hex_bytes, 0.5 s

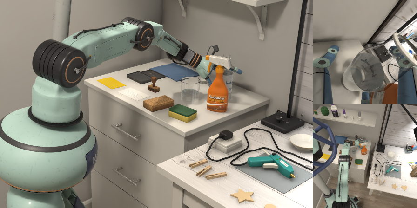R 320 783 1997, 88 47 -11, -11 -2 -99, 133, tips 0 -76 148, 63 37 149, -63 39 149. Camera 870, 1 41 91, 100 -2 0

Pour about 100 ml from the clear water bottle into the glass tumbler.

8008008008008008000008007D27F083E8277EB7DA8127F6
